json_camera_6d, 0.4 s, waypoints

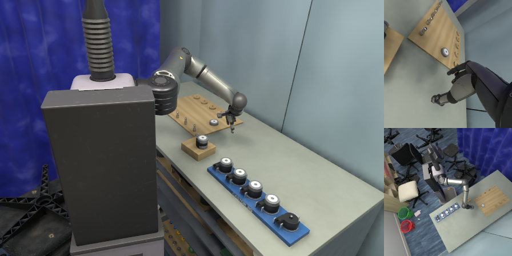R 180 -6 1327, 10 85 52, -16 -50 85, 42, tips 13 2 105, 12 76 106, 5 36 62, -8 34 55. Base. Camera 763, 4 -86 -51
{"arm": {"position": [0.180, -0.006, 1.327], "rotation": [-0.982, 0.167, -0.089, -0.162, -0.502, 0.849], "gripper": 0.042, "thumb": [0.013, 0.002, 0.105], "index": [0.012, 0.076, 0.106], "middle": [0.005, 0.036, 0.062], "ring": [-0.008, 0.034, 0.055]}, "base": [0.000, 0.000, 0.000]}

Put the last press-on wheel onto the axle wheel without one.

{"arm": {"position": [0.128, -0.088, 1.481], "rotation": [-0.996, 0.023, -0.082, -0.082, -0.506, 0.859], "gripper": 0.042, "thumb": [0.013, 0.002, 0.105], "index": [0.012, 0.076, 0.106], "middle": [0.005, 0.036, 0.062], "ring": [-0.008, 0.034, 0.055]}, "base": [0.000, 0.000, 0.000]}
